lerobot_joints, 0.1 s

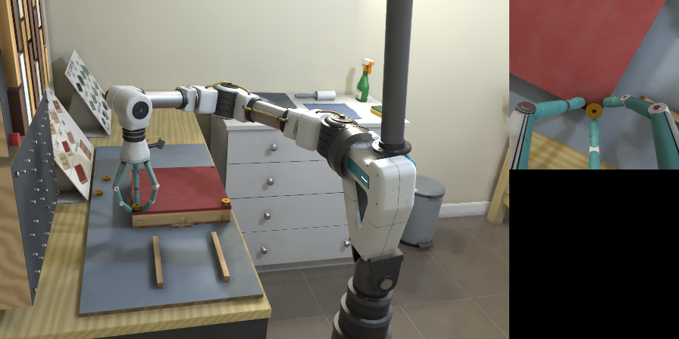R joints 101 53 -83 84 -90 99 123, 608 -290 81, 0 0 -100, 4 100 0, 33, tips 0 -23 199, 20 11 199, -20 12 200. Torso joints 238. Base. Camera 625 943 784, -25 -87 -43, -97 24 7
{"j1.pos": 101.0, "j2.pos": 53.5, "j3.pos": -83.3, "j4.pos": 83.6, "j5.pos": -89.7, "j6.pos": 98.9, "j7.pos": 122.6, "grip.pos": 19, "thumb_x.pos": 0.0, "thumb_y.pos": -22.9, "thumb_z.pos": 199.3, "index_x.pos": 19.5, "index_y.pos": 11.4, "index_z.pos": 199.1, "middle_x.pos": -20.0, "middle_y.pos": 11.7, "middle_z.pos": 199.9, "t1.pos": 237.8, "forward.pos": 0.0, "left.pos": 0.0, "turn_left.pos": 0.0}

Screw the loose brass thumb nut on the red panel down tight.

{"j1.pos": 100.6, "j2.pos": 53.5, "j3.pos": -82.8, "j4.pos": 83.8, "j5.pos": -89.8, "j6.pos": 99.1, "j7.pos": 83.6, "grip.pos": 19, "thumb_x.pos": 0.0, "thumb_y.pos": -22.5, "thumb_z.pos": 199.2, "index_x.pos": 19.7, "index_y.pos": 11.4, "index_z.pos": 199.1, "middle_x.pos": -20.1, "middle_y.pos": 11.9, "middle_z.pos": 199.9, "t1.pos": 237.7, "forward.pos": -0.1, "left.pos": 0.0, "turn_left.pos": 0.0}
